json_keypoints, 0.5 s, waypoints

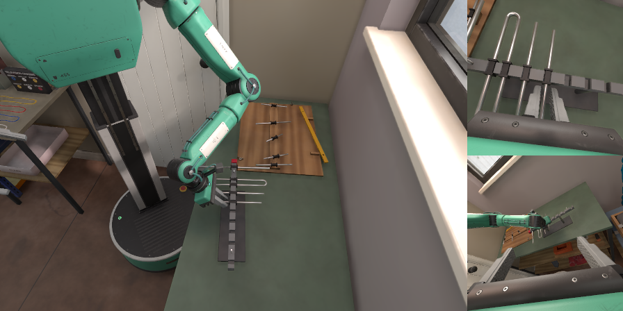R 363 -235 471, 33 82 -47, 74 -53 -41, 110. L 488 208 117, 31 49 -82, 85 -53 0, 17. Base. Camera 911 -9 908, -56 34 -76, 51 86 1
{"right": {"points": [323.7, -333.5, 527.2, 315.0, -200.6, 497.3, 411.6, -269.8, 444.5]}, "left": {"points": [450.8, 149.8, 214.8, 503.5, 198.7, 117.0, 472.6, 218.2, 117.0]}, "base": [0.0, 0.0, 0.000]}

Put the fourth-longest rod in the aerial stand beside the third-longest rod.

{"right": {"points": [323.5, -333.6, 527.3, 314.8, -200.7, 497.3, 411.5, -269.9, 444.7]}, "left": {"points": [447.6, 148.3, 228.2, 500.3, 197.2, 130.3, 469.4, 216.7, 130.2]}}
